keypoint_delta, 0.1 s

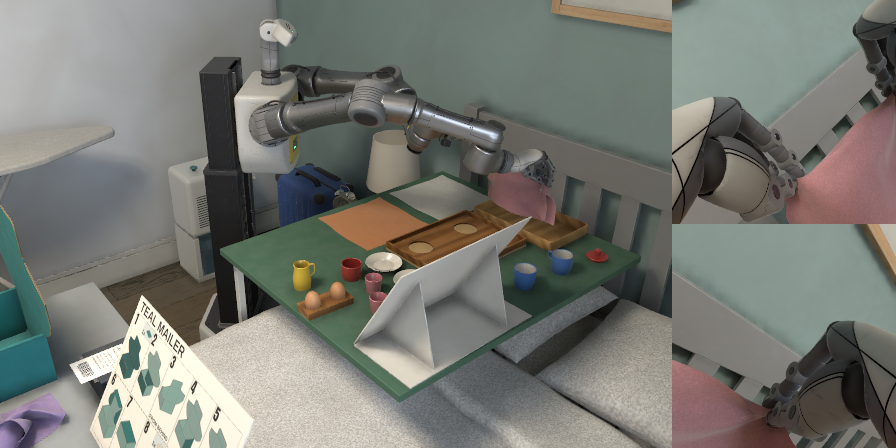R 583 771 1712, 59 80 14, 78 -60 18, 0, tips 18 46 135, 27 54 136, 4 52 135, -11 51 132. L 468 758 1863, 52 85 8, -84 53 -12, 0, tips 19 -54 130, 28 -62 136, 5 -59 135, -11 -54 132. Base. Camera 978, -1 47 88, 100 1 0

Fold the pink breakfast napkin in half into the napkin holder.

R500501500500501500500501500t505540477i491475487m502489494r500500500 L500501500t503474484i493524489m500511494 B500500500
